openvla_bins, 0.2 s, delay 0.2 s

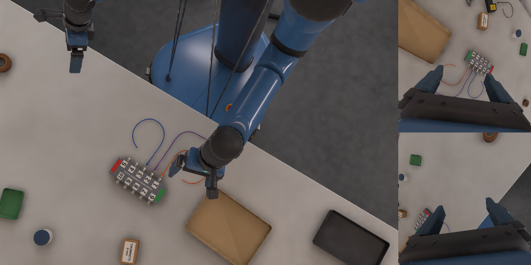R -351 -220 1180, -32 46 83, -23 -88 41, 94. L -23 117 1131, -38 41 83, -92 -28 -28, 94. Base. Camera 1326, 0 -14 -99

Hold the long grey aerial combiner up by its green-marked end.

128 128 128 128 128 128 255 126 133 127 135 120 109 212 128 128 128
